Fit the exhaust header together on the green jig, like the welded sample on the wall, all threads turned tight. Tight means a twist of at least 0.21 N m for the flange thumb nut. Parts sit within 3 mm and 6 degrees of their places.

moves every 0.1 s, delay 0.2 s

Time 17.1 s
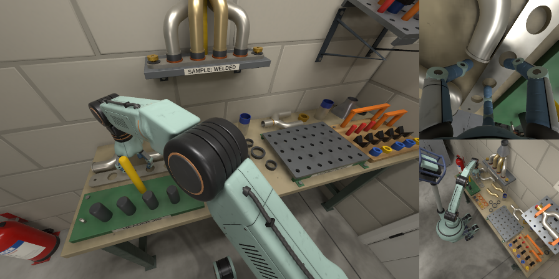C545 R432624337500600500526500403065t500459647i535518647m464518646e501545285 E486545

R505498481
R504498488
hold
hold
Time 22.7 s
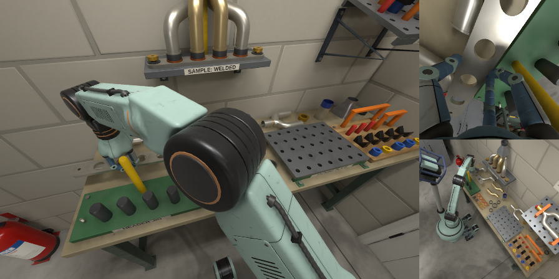C545 R430607327503600498528497404033t500439646i504505646m495505646e500542281 E486545

R496457489503498499500
R501458484503499499500
R505461480504499499500
R510465477505499500500
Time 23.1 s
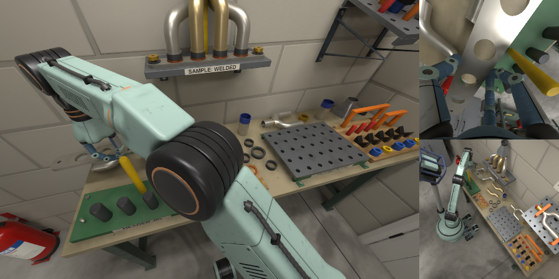C545 R427590323506600500530498405033t500439646i504505646m495505646e496544278 E486545

R513469473505500501500
R514474470505500501500
R514479466505500501500
R513488464504500502500
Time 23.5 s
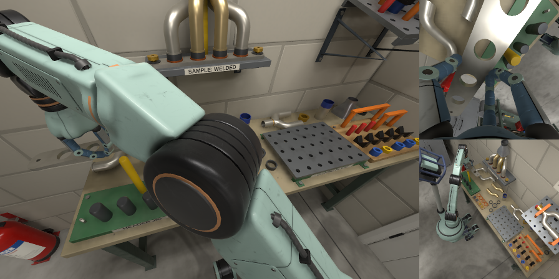C545 R431577313506600505531504405033t500439646i504505646m495505646e505532270 E486545

R512496462503500502500
R511506464503500502500
R510515467502500503500
R513523475501500503500
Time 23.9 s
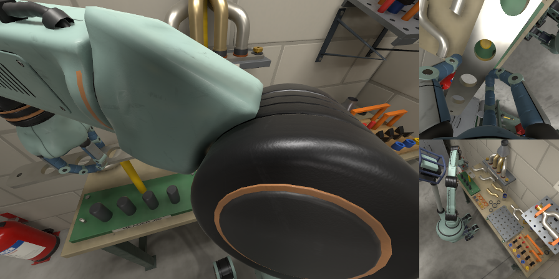C545 R436575297504599510531509405033t500440646i504505646m495505646e518521262 E486545

R516527485500501503500
R518530496500502503500
R518531503499503503500
R515528507
